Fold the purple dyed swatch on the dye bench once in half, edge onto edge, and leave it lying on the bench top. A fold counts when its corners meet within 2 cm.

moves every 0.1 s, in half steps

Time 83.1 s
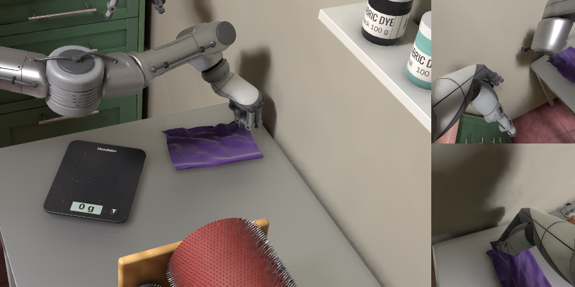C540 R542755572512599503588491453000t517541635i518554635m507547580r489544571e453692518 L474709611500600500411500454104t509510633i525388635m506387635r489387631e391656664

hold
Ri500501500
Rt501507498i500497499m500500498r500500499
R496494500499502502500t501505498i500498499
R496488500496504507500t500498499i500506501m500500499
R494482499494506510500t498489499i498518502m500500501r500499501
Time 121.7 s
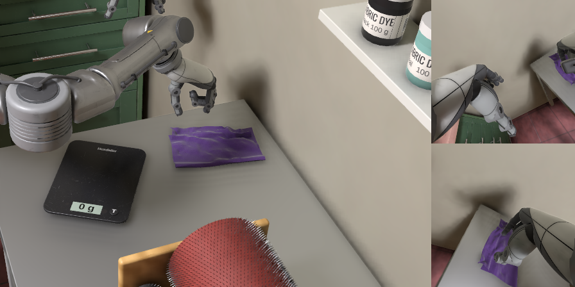C540 R511741566502600501598498520028t513520634i516582636m507547580r489543571e445683483 L474709611500600500411500454104t509510633i525388635m506387635r489387631e391656664

R487522511
R481540517
R479550520
R481550517
R488540509
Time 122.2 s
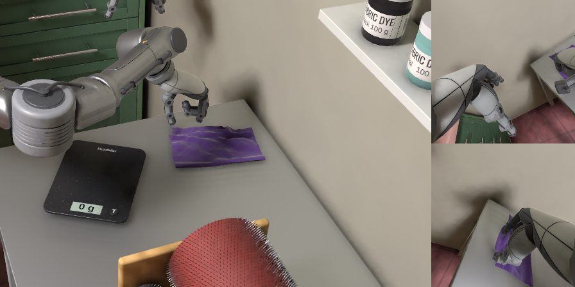C540 R507752570501600500598499520028t513520634i516582636m507547580r489543571e446688485 L474709611500600500411500454104t509510633i525388635m506387635r489387631e391656664

R494530503
R497522501
R497512501
hold
Rt500501500
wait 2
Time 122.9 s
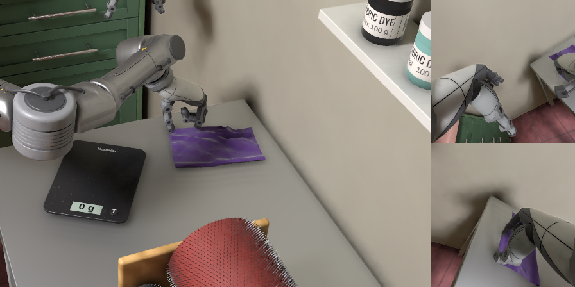C540 R507756570501600500598499520028t514520634i516582636m507547580r489543571e446690486 L474709611500600500411500454104t509510633i525388635m506387635r489387631e391656664

R497500498
R495500493501498498500
R495500488
R495500485498496499500
R495502488498496499500t500499500
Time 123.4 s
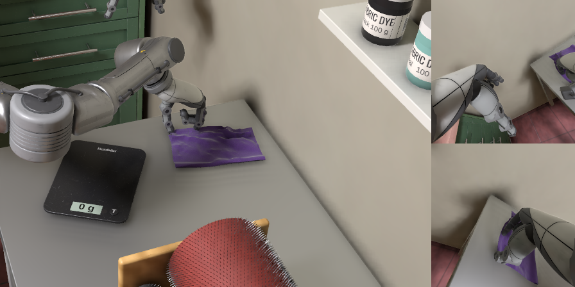C540 R506756568501600500598498522027t514521634i516582636m507547580r489543571e445690484 L474709611500600500411500454104t509510633i525388635m506387635r489387631e391656664

R494502490
R495500493500498500500t500498500
hold
Rt500497500
hold
R496500500t500497500
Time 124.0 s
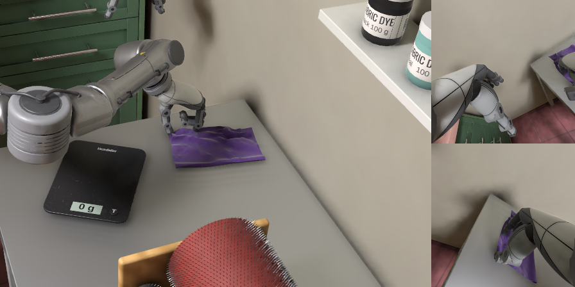C540 R506756567501600500597499523027t514521634i516582635m507547580r489543571e445689482 L474709611500600500411500454104t509510633i525388635m506387635r489387631e391656664

R491500500
R489498499
R489492499i500499500
R491484500
R496468500t500500501
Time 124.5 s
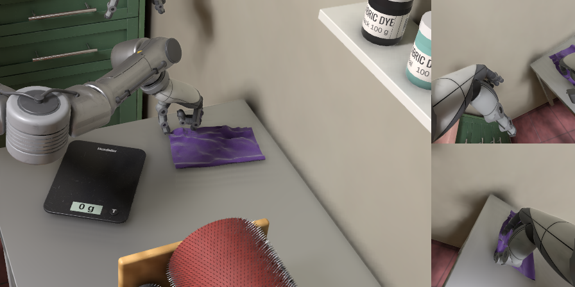C540 R504755567501600500597499523029t513519634i516581635m507547580r489543571e444689481 L474709611500600500411500454104t509510633i525388635m506387635r489387631e391656664

R500456500t500501500
R511444497
R516440496t500501500
R516450496
R511466497
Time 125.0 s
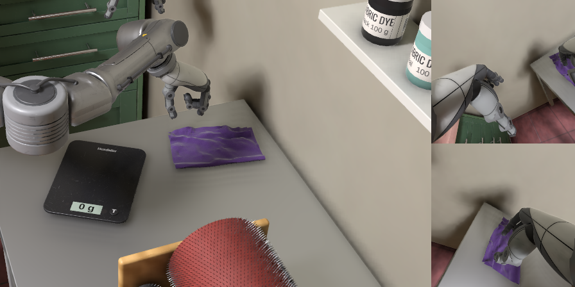C540 R508742566501600500597499523028t513520634i516581635m507547580r489543571e444683481 L474709611500600500411500454104t509510633i525388635m506387635r489387631e391656664

R503482499
hold
hold
hold
R494488494t500497500i500504500
R491476488t499494500i500507500
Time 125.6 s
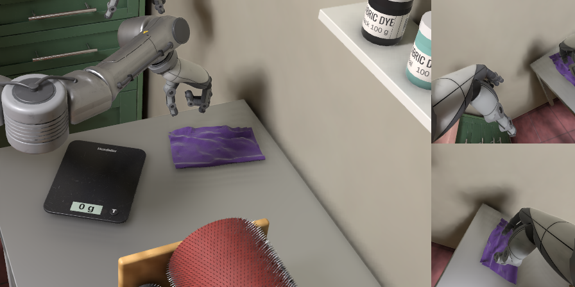C540 R508740565501600500597499523031t513518634i516583636m507547580r489543571e444682480 L474709611500600500411500454104t509510633i525388635m506387635r489387631e391656664

R483456477t499491500i500510500
R475442467t498489500i500510500
R464436454i500508500
R456438447500500500500
R453444445
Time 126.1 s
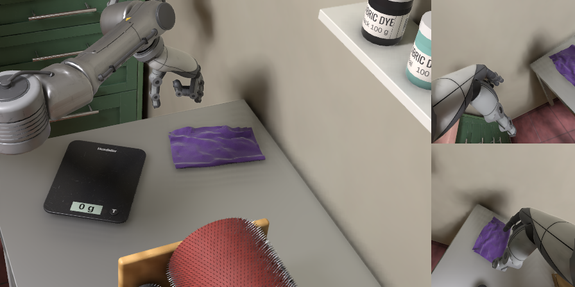C540 R500726555502600501597498523049t511506634i516596636m507547580r489543571e438674470 L474709611500600500411500454104t509510633i525388635m506387635r489387631e391656664

R454452448
R465466461
R475478474
hold
R495496497
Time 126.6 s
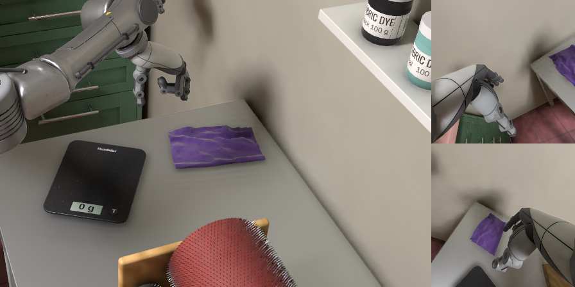C540 R494720547502600501597498523049t511506634i516596636m507547580r489543571e431668462 L474709611500600500411500454104t509510633i525388635m506387635r489387631e391656664

hold
hold
hold
hold
hold
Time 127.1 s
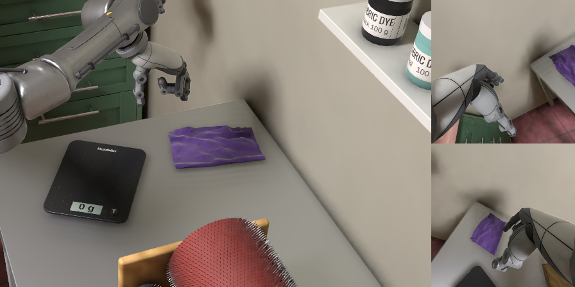C540 R494720547502600500597498523049t511506634i516596636m507547580r489543571e431668462 L474709611500600500411500454104t509510633i525388635m506387635r489387631e391656664

hold
hold
hold
hold
hold
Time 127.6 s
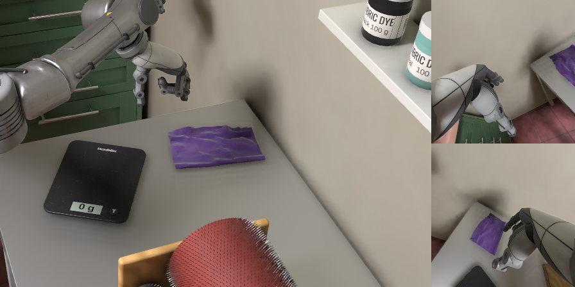C540 R494720547502600500597498523049t511506634i516596636m507547580r489543571e431668462 L474709611500600500411500454104t509510633i525388635m506387635r489387631e391656664

done
